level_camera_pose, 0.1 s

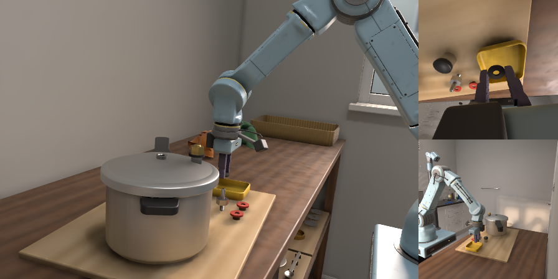R 52 265 866, -1 100 0, 33 1 94, 27. Camera 335, 2 21 98, 100 -8 0
R513566466499600500533501594027

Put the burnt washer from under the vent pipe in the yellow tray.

R514569468499600500533500594021
